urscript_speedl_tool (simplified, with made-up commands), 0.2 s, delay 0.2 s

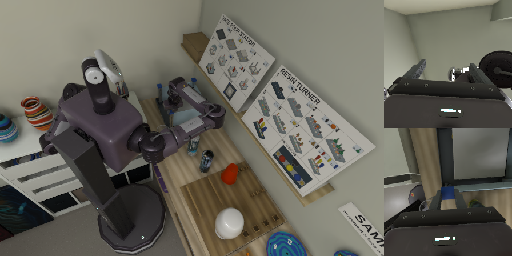R -38 995 927, -9 96 25, 93 -1 37, 30. L -327 745 826, 0 -100 0, -81 0 -59, 110. Base. Camera 1174, 7 78 63, 100 -9 0

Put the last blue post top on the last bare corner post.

right: speedl(in_tool([0.000, 0.000, 0.000, 0.00, 0.00, 0.00]), a=5)
right: rq_move(147)
left: speedl(in_tool([0.000, 0.000, 0.000, 0.00, 0.00, 0.00]), a=5)
left: rq_move(0)
set_base([0.000, 0.000, 0.00])
